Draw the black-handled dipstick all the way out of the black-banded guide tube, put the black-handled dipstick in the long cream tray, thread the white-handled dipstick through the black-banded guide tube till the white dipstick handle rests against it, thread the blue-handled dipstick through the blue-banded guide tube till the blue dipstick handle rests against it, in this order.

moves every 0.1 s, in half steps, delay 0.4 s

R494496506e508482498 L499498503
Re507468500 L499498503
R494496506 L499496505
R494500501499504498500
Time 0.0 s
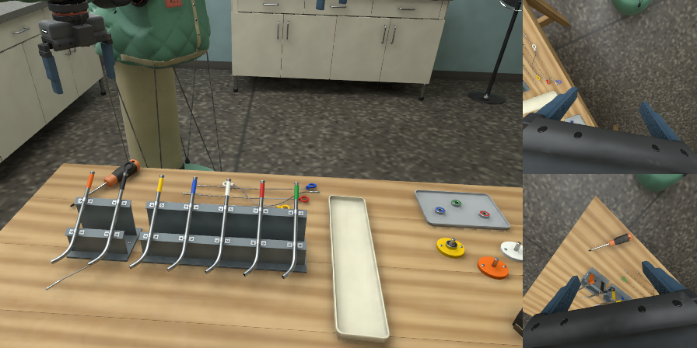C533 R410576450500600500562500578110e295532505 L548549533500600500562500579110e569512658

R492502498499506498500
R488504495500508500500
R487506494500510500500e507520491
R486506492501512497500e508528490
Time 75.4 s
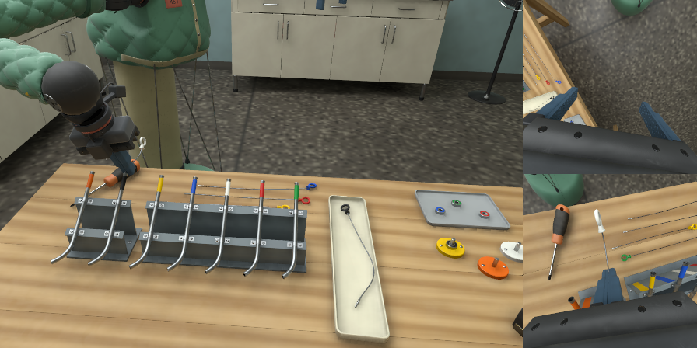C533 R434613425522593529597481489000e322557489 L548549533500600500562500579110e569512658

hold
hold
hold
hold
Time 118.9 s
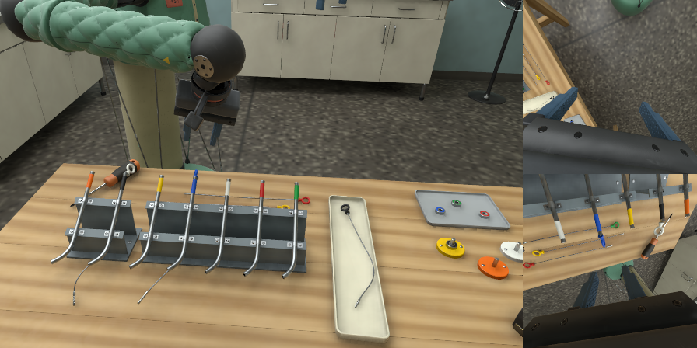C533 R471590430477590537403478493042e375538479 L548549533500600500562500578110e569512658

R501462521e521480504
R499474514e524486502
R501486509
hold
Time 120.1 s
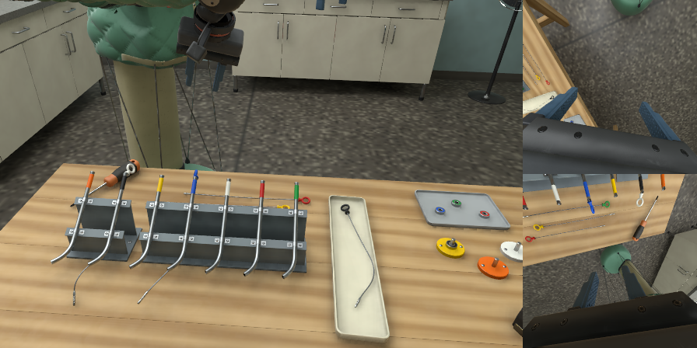C533 R472571440477590537403478493042e372524481 L548549533500600500562500578110e569512658

hold
hold
hold
hold
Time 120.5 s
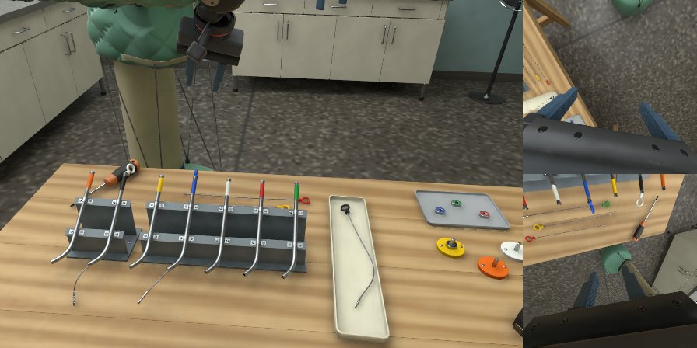C533 R472571440477590537403478493042e372524481 L548549533500600500562500579110e569512658

hold
hold
hold
hold
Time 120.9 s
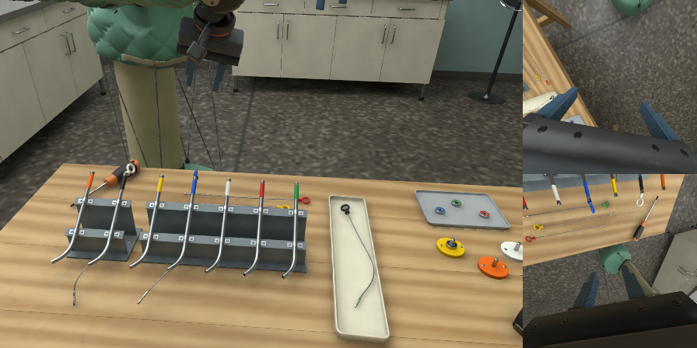C533 R472571440477590537403478493042e372524481 L548549533500600500562500579110e569512658

done
